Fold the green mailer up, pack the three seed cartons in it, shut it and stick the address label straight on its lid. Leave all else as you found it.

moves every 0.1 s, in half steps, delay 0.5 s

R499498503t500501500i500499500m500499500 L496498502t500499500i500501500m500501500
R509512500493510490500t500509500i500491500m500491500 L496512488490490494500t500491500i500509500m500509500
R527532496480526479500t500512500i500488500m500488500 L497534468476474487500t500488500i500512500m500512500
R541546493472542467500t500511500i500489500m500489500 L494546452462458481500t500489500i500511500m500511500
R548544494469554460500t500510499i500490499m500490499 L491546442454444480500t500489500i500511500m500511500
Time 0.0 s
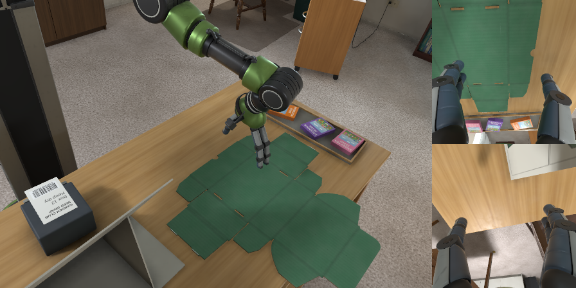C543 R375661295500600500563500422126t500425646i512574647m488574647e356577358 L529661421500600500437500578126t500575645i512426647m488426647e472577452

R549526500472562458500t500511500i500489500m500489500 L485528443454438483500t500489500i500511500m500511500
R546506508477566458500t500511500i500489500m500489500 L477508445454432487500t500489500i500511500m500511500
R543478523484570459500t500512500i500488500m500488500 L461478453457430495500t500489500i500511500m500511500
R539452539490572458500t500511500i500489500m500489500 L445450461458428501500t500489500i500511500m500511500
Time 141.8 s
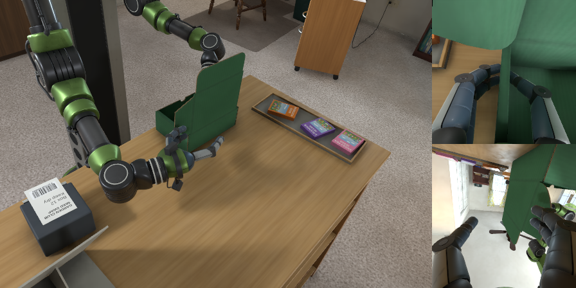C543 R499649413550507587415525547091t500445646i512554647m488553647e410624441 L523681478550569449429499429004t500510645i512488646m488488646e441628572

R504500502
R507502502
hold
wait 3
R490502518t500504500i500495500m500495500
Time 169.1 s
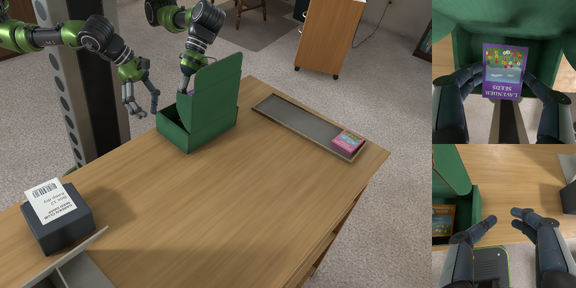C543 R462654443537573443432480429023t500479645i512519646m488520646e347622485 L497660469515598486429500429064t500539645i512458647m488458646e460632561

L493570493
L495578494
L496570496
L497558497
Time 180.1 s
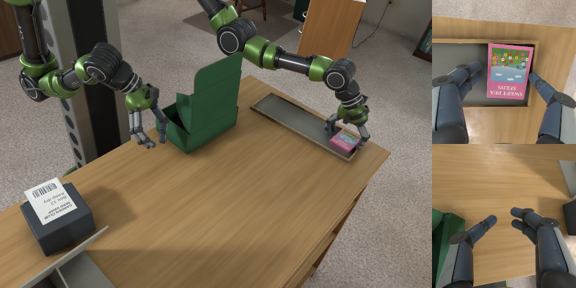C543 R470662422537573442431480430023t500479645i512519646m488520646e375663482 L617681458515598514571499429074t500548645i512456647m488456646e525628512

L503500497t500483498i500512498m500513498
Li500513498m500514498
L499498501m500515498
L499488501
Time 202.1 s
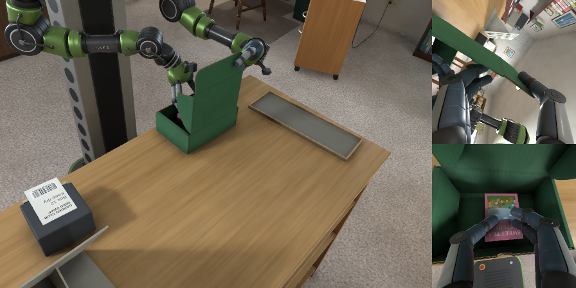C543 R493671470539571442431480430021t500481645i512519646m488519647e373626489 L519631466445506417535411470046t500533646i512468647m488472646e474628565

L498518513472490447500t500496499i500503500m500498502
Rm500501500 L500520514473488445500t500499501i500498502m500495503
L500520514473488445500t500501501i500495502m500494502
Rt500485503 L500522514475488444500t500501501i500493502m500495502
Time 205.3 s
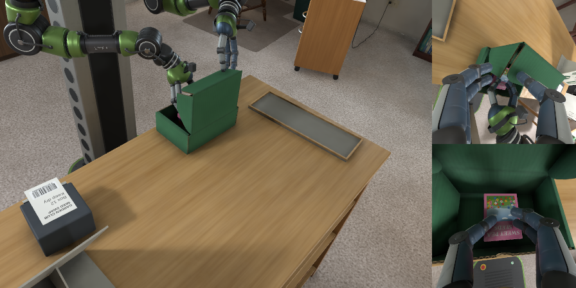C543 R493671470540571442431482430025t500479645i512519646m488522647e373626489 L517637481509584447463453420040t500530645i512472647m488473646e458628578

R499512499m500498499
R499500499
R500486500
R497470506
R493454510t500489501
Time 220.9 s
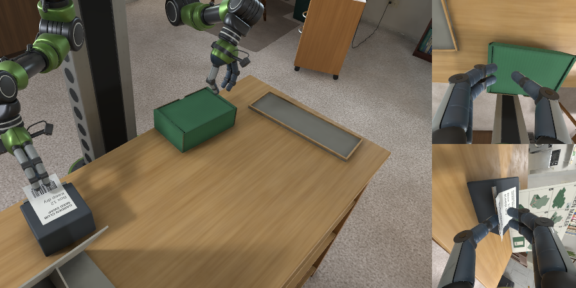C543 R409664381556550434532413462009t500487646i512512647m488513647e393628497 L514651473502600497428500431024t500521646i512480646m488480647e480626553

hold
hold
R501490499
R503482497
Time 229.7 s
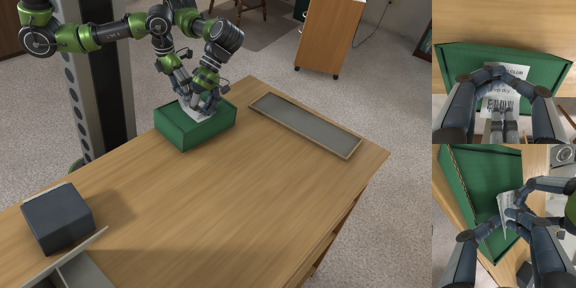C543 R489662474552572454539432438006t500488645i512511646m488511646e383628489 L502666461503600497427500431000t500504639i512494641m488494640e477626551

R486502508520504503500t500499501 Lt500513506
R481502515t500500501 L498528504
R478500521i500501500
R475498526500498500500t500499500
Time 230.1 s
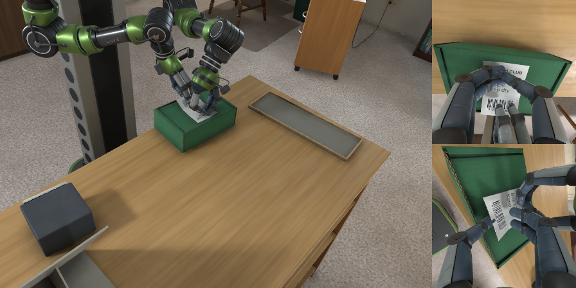C543 R489662473551581472538449423025t500476645i512518646m488518646e385628490 L502666461503600497427500431000t500505639i512493641m488493641e477626551

R472496529494498500500
R475496529486498500500t500502500 Li500489505
R478494532477496499500t500503500 Lm500490505
R476490536468496498500
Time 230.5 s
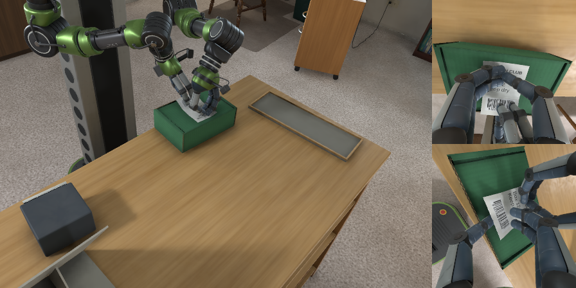C543 R488663473550584479537458417023t500478646i512518646m488519646e386628491 L502666461502600497427499431000t500505639i512493641m488493641e477626551

R478484535465494497500
R482486525470496498500
hold
hold
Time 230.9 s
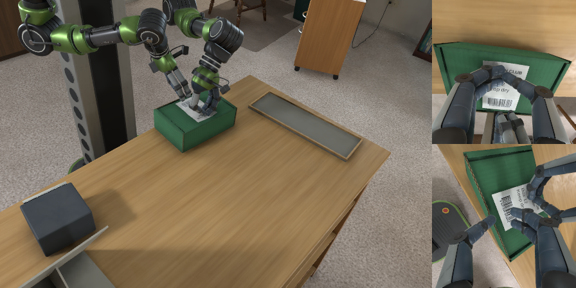C543 R484662477550584478537456418024t500477646i512519646m488519646e381628491 L502666461503600496427499431000t500506640i512493642m488493641e477626551

hold
hold
hold
hold
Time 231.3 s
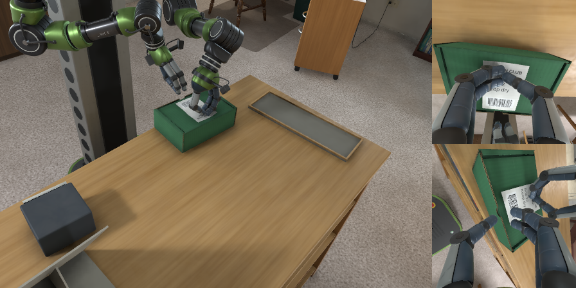C543 R480660483551578464539442429022t500480646i512519646m488519646e375627489 L502666461503600496427499432000t500506640i512493642m488493641e477626551

hold
R503502497
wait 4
R492492471510498488500
R483484447521496475500
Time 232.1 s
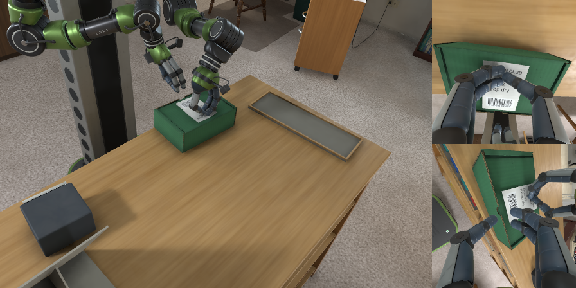C543 R480660483551577463539440430022t500480646i512519646m488519646e375627488 L502666461503600496427499432000t500506640i512493642m488493641e477626551

R477480429528494465500
R476480421531492460500
R483484423531492457500
R488490423530494458500
R497496423524496467500
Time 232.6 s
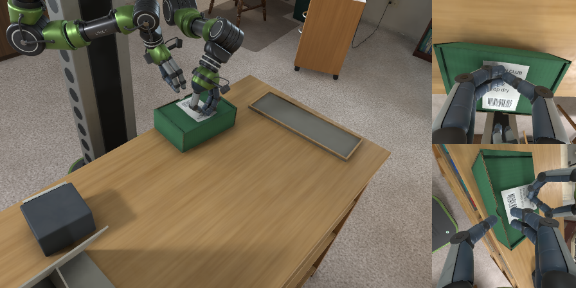C543 R479659480555576466537442428022t500480646i512519646m488519646e372626490 L502666461502600496427499432000t500506640i512493641m488493641e477626551

R502502424516498476500
R511510424
R515516428
R514522445
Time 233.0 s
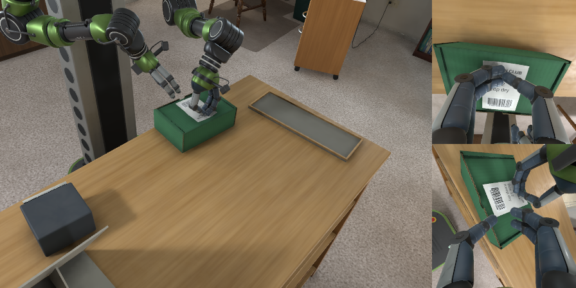C543 R476656471569569480530447421022t500480646i512519646m488519646e365624499 L502666461503600496427499431000t500506640i512493642m488493641e477626551

R511524462
R506524480
R502524490
R502524496
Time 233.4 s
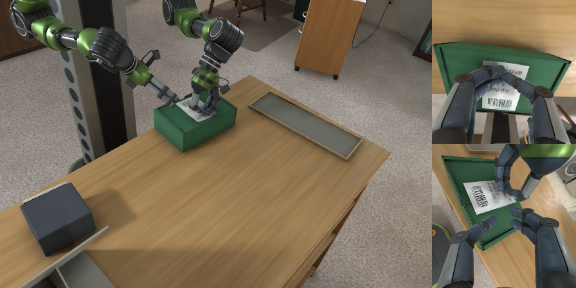C543 R477657458578561487525451416022t500480646i512519646m488519646e373625505 L502666461503600496427499431000t500506640i512493642m488493641e477626551

R502524496 L498528507
R501526499 L495524515
R501526499 L491522528
L485518539
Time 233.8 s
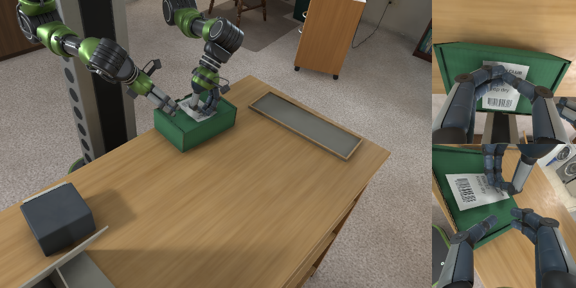C543 R478660454578561487525451416022t500480646i512519646m488519646e376626504 L502666461503600496427499432000t500506640i512493642m488493641e477626551

Rt500497501 L479516547
L472518551504502502500
Rt500494502 L466520554
Rt500492502 L457522559
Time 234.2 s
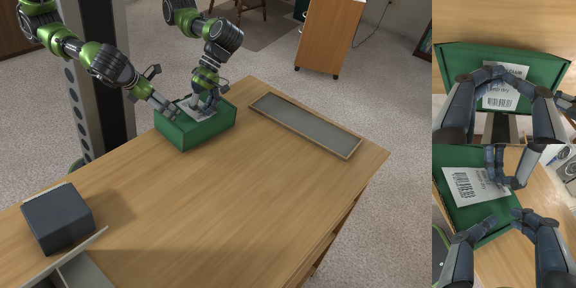C543 R479663453578561487524451416020t500482645i512519646m488519646e376626504 L502666461503600496427499431000t500507640i512492642m488492641e477626551

Rt500491503 L450522561
Rt500491503 L452520551
Rt500490503 L458520537i500497502
Rt500489503 L460520513
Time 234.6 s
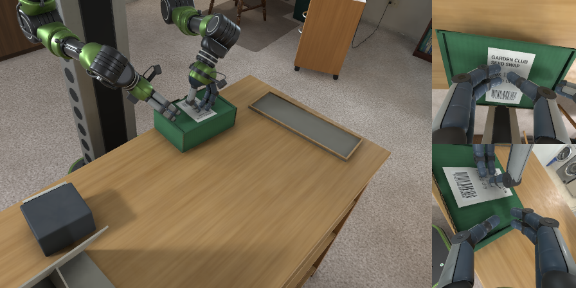C543 R479664454579561488524451416017t500485644i512519646m488519646e376626504 L499665466503600496427499432009t500513643i512486645m488490643e475627556

Rt500488504 L462520492t500503502
L475518477
Rt500487504 L494518467501500501500t500502501i500500501m500500501
R500514497t500486504 L520518457t500501500i500503500m500503500
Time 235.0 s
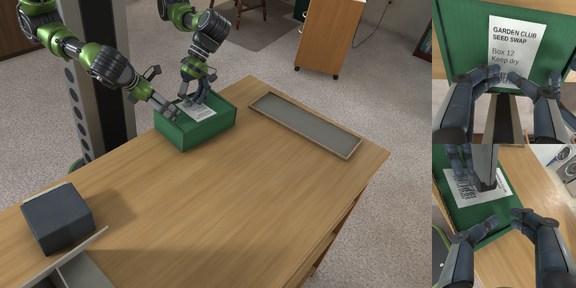C543 R479664454579561487524451416018t500484644i512519646m488519646e376626504 L492665474503600496427499432011t500514643i512486645m488486644e470628565

Rt500485504 L540518446t500499500i500506500m500505500
L551518441t500499500i500504500
Rt500484504 L554516444
Rt500483504 L554516446t500504502i500497502m500497502
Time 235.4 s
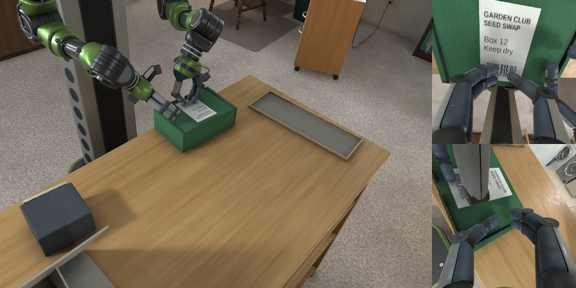C543 R479664454579561487524451416018t500484644i512519646m488519646e376626504 L488665473503600498427501432015t500514644i512481646m488482646e470628564

L550514451i500495502m500495502
Rt500482504 L538516464t500506503
Lt500506503i500494503m500494503
Rt500481504 Lt500507503
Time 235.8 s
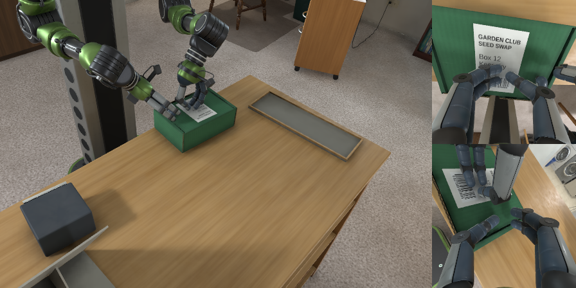C543 R479664454579560487524450416018t500483645i512519646m488519646e376626504 L493665466503600497427500432004t500511642i512489644m488489644e472628558

Rt500481504 Li500495503
Rt500480504
L507518496t500507503m500494503
Rt500479504 L507516496i500494503
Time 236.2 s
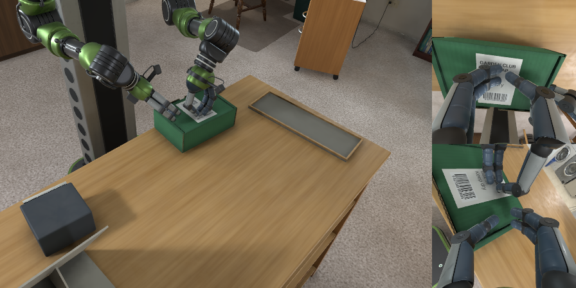C543 R479663453579560487524450416019t500483645i512519646m488519646e376626504 L499665459502600497427500432005t500511642i512489644m488489644e477626550

R500510500 L503510500
R500504500t500478504 L499504501i500494502
R501494501 L497492503
R500482503 L496480504
R501468504 L498464504
R499456501501502501500 L505450509499500499500
R496450479511518503500t500493500 L539444532490500495500t500502500i500499501m500498500
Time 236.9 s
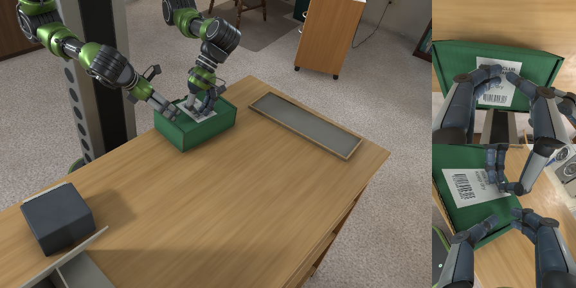C543 R479663453579560487524450416020t500482645i512519646m488519646e376626504 L499665459502600497427500432006t500512643i512488644m488488644e477626549

R492450453524536505500t500511498 L577444559482500492500
R488454429535552508500t500517497 L609446581475498488500t500501500m500499500
R487458419541560511500t500516497 L626446593471498486500
R486458415544562511500 L631446599471498484500
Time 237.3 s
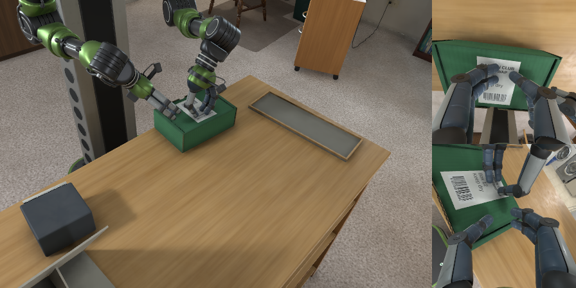C543 R479661453578561487524451416032t500469648i512519646m488519646e376626504 L499663459502600498427500432017t500517645i512483646m488484647e477626550

R484456413544562511500 L631446602469498482500
R483456412545562510500 L630446600469498482500
R483456412545564510500 L628446602468498481500
R483456409545564510500 L628446602470498479500
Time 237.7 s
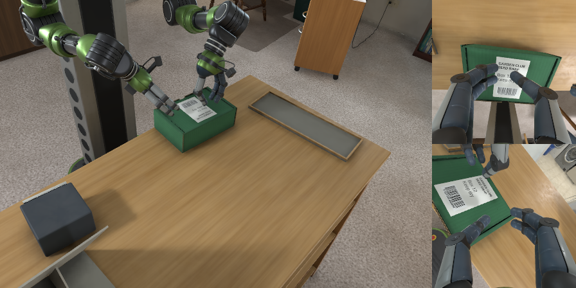C543 R478653446573565481510462408028t500474647i512519646m488519646e381627501 L510653467506599488427496432020t500519645i512482647m488482647e477627556

R483456409545564510500 L623448599471496481500
R482454410545562510500 L591462574478496485500
R483456415542560510500
R485466437531544507500 L523490519
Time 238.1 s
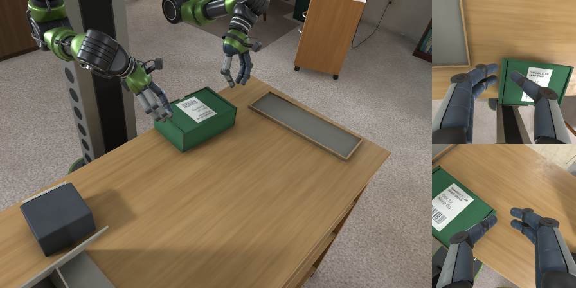C543 R475647432562575475480484403022t500479645i512519646m488519646e389628494 L530645481514595472427491432020t500519645i512482647m488482647e476628562

L505496506500500497500
hold
hold
hold
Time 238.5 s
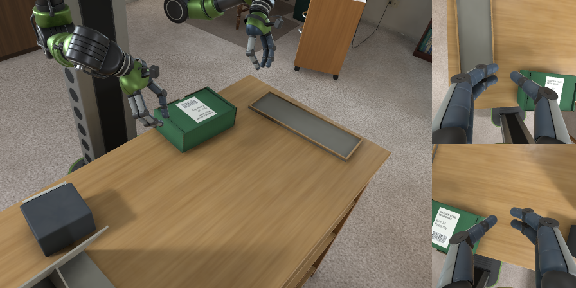C543 R473640418549584476450505414022t500480645i512519646m488519646e396628483 L548638495523588459427487433020t500519645i512482647m488482647e478628564

hold
R500500500500500500500
hold
hold
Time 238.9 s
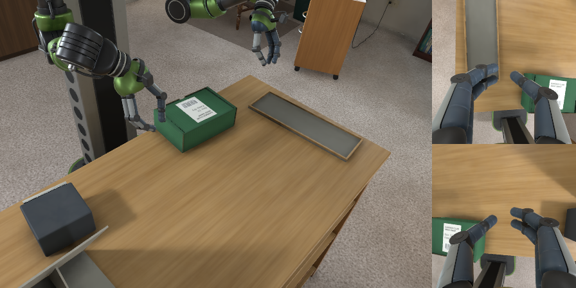C543 R471637412544587478437512423022t500480645i512519646m488519646e398628479 L550637496524587458427488433020t500519645i512482647m488482647e479628564

hold
L499500501
hold
hold
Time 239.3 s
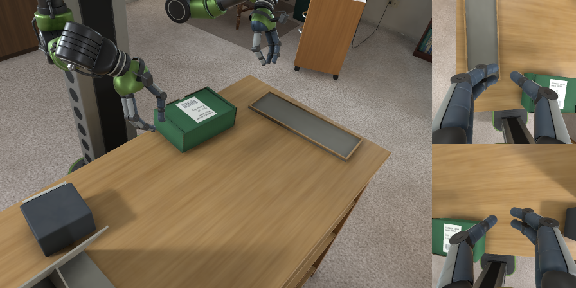C543 R471637412544587478437512423022t500480645i512519646m488519646e398628479 L550637496524587458427488433020t500519645i512482647m488482647e479628564

R496486457494518511500t500493500i500507500m500507500
R493474413488536519500
R490460375482550525500
R487456358481556526500t500498500
R485454352481558523500
R482454352481558523500
R481456351481558523500
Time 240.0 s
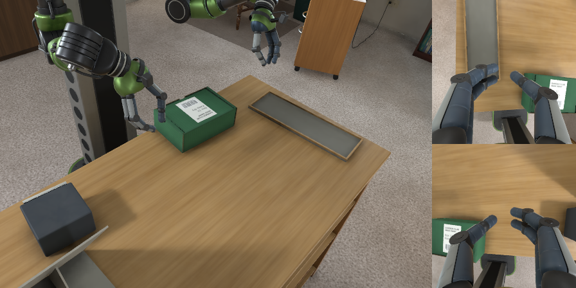C543 R471637411542588477436511424024t500479646i512520646m488520646e398628478 L550637496524587458427488433020t500519645i512482647m488482647e479628564

R481456351479556525500
R483456351478558526500
R488456352478560529500
R493454355476562530500
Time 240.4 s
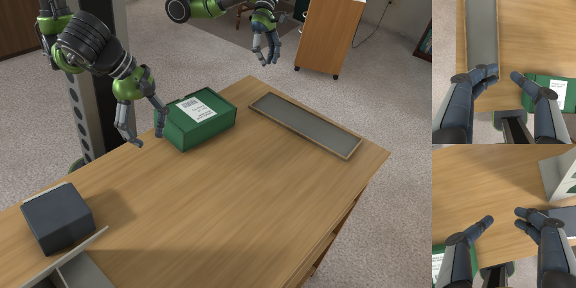C543 R469631388519589459416494447035t500473646i512526646m488525646e407624463 L550637496524587458427488433020t500519645i512482647m488482647e479628564

R499452361475566532500
R503452371472568532500
R502454380471568530500
R492462384469568529500
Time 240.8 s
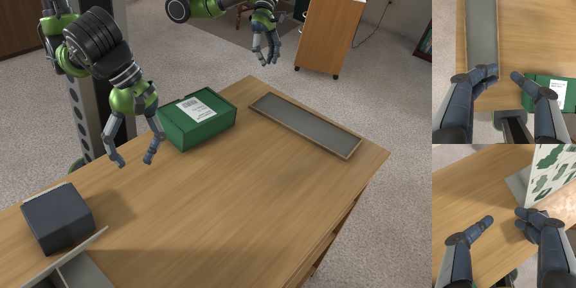C543 R466625367498586450406481471036t500473646i512526646m488526646e413619454 L550637496524587458427488433020t500519645i512482647m488482647e479628564

R478470383468566530500
R456480383467562529500
R440486384468556527500
R443492411474540519500
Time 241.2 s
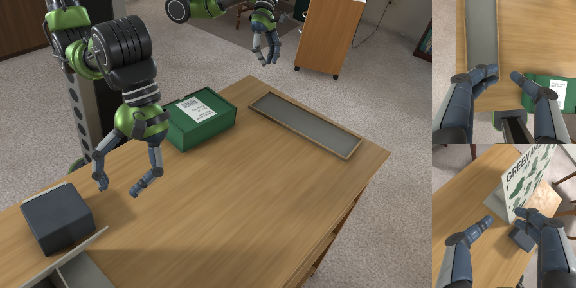C543 R465618343462576447408462511036t500473646i512526646m488526646e427605438 L550637496524587458427488433020t500519645i512482647m488482647e478628564

hold
R479498478491510505500
hold
hold
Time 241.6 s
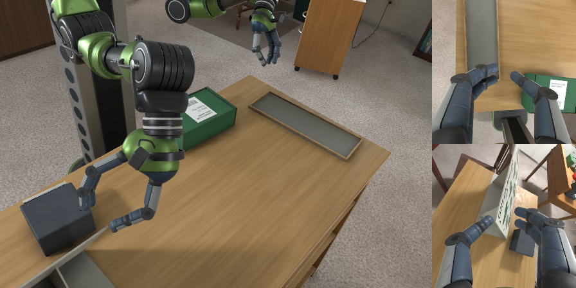C543 R462614327437562454423454544036t500473646i512526646m488526646e435593429 L550637496524587458427488433020t500519645i512482647m488482647e478628565

hold
hold
hold
hold
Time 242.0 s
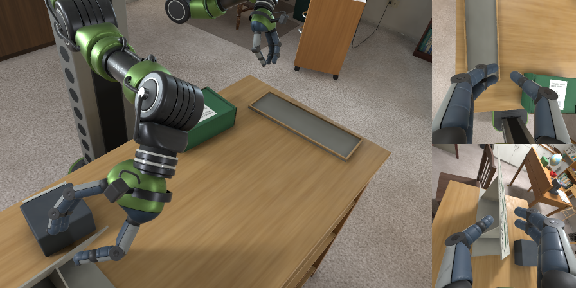C543 R455613316424551460436454561036t500473646i512526646m488526646e438582421 L550637495524587458427488433020t500519645i512482647m488482647e478628565

hold
R496496507
hold
R496496507
hold
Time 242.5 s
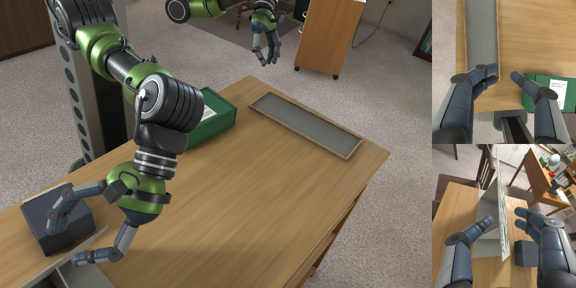C543 R455613316424551460437454562036t500473646i512526646m488526646e438581421 L550637496524587458427488433020t500519645i512482647m488482647e478628565

hold
hold
R494508511500498500500
R488520519500496500500
R482532525500494500500
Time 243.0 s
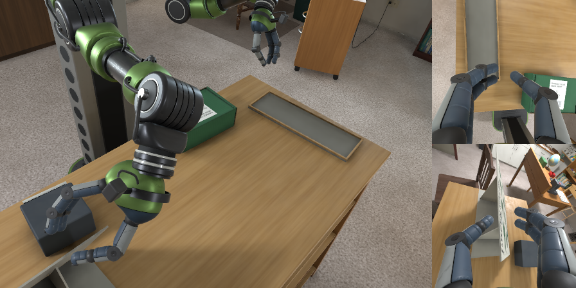C543 R454612316424551460437454562036t500473646i512526646m488526646e437582421 L550637496524587458427488433020t500519645i512482647m488482647e478628565

R481536526500494500500
R481538523
R481540521
R481540518
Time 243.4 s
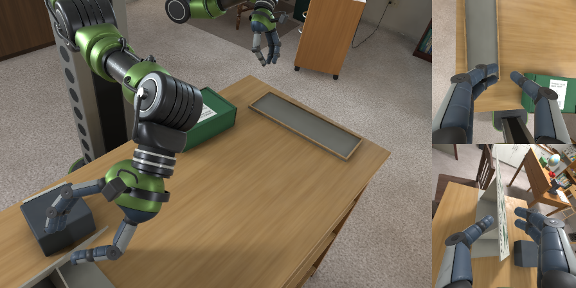C543 R454613317424551459436454561036t500473646i512526646m488526646e437584422 L550637496524587458427488433020t500519645i512482647m488482647e478628565

R483538516
R487528512
hold
hold
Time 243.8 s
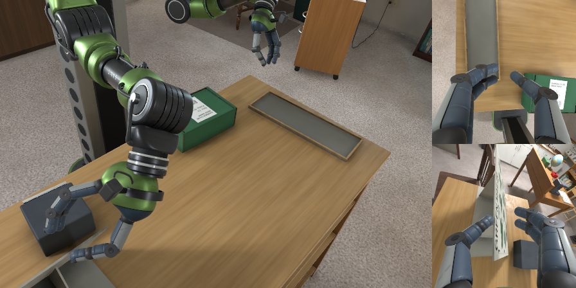C543 R451619320425551457434454560036t500473646i512526646m488526646e434592427 L550637496524587458427488433020t500519645i512482647m488482647e478628565

hold
hold
Rt500504500i500496500m500497500
Rt500505500m500496500
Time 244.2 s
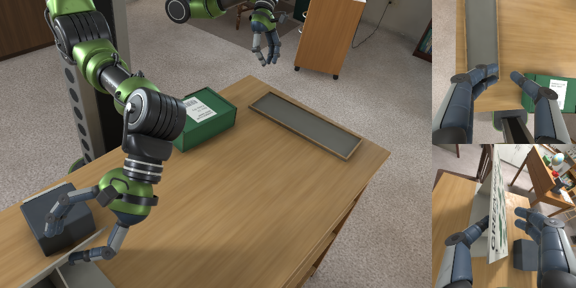C543 R449625322425551457435454560036t500473646i512526646m488526646e432595429 L550637496524587458427488433020t500519645i512482647m488482647e478628564

Rt500505500i500496500
Rt500499500i500496501m500496501
Rt500498500i500496501m500496501
Ri500495500m500496500
Ri500494500m500494500
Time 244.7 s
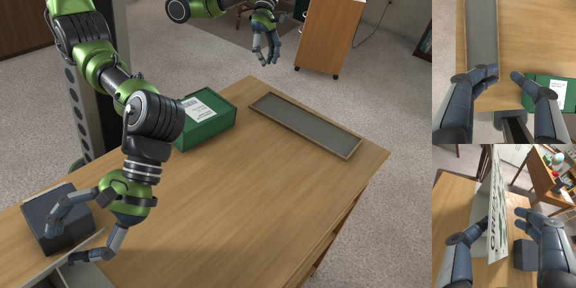C543 R449625322425551457435454560033t500474646i512524646m488525646e432595429 L550637496524587458427488433020t500519645i512482647m488482647e478628564

Ri500494500m500494500
Ri500494500m500495500
Ri500494500m500494500
Ri500494500m500494500
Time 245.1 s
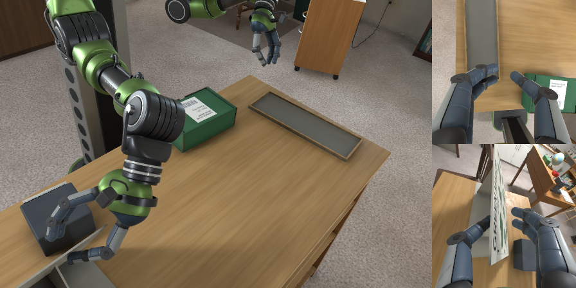C543 R449625322425551457435454560027t500475646i512519647m488519647e432595429 L550637496524587458427488433020t500519645i512482647m488482647e478628565

Ri500494500m500494500
Ri500494500m500494500
Rt500502499i500498499m500499499
Rt500508498i500495498m500495498
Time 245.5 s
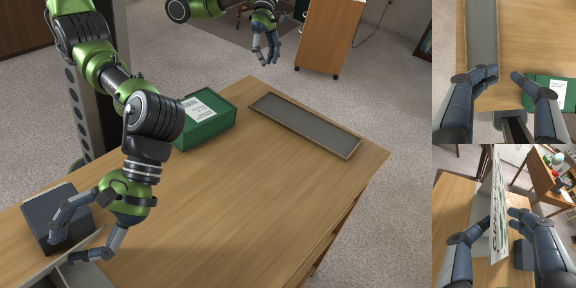C543 R449625322425551457435454560022t500474646i512513647m488514647e432595429 L550637496524587458427488433020t500519645i512482647m488482647e478628565

Rt500504500i500498500m500497500
Rt500499500i500499500m500499500
Rt500506498i500495498m500495498
Rt500517493i500486493m500487493
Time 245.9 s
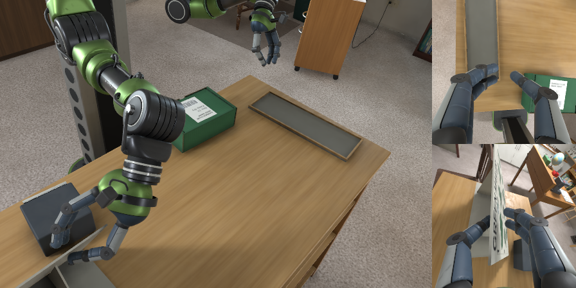C543 R449625322425551457435454560015t500474646i512507647m488507647e432595429 L550637496524587458427488433020t500519645i512482647m488482647e478628565

Rt500523490i500483491m500483491
Rt500518492m500487493
Rt500516493m500488494
hold
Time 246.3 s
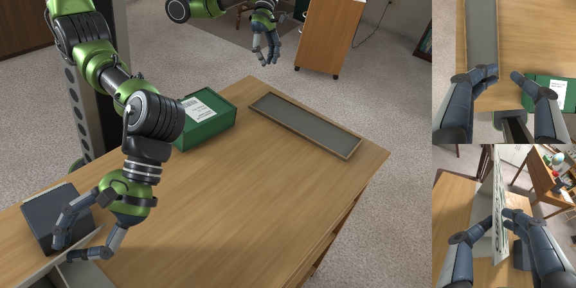C543 R449625322425551457435454560010t500478645i512504646m488505646e432595429 L550637496524587458427488433020t500519645i512482647m488482647e478628565

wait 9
R500496503
R505496509
R512496516
R523496525
R534496534
R545496545
R553498554
R562498563
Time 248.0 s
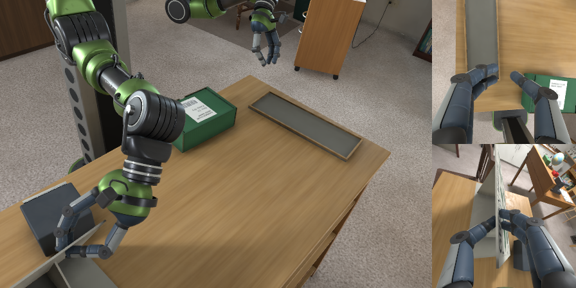C543 R449625322425551458435453560000t500485643i512499644m488500644e432595429 L550637496524587458427488433020t500519645i512482647m488482647e478628565

R569498567
R569496567
R566496564i500488494m500487493
R558496558
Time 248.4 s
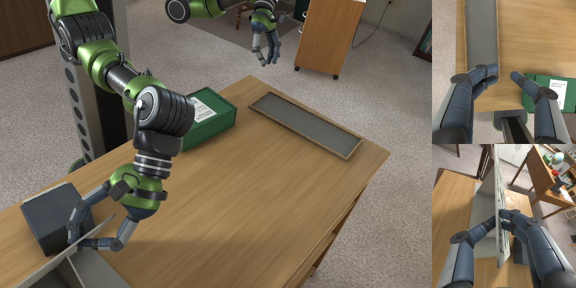C543 R454625326425551457435454560000t500485643i512499644m488500644e434596431 L550637496524587458427488433020t500519645i512482647m488482647e478628565

R549498550
R538498541
R529498531
R518496519
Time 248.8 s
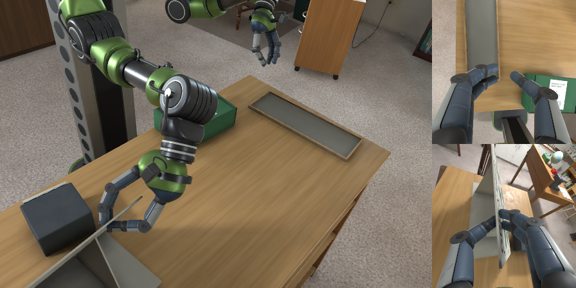C543 R465625336425551457434454560000t500485643i512499644m488500644e439597437 L550637496524587458427488433020t500519645i512482647m488482647e478628565

hold
R503498506
hold
hold
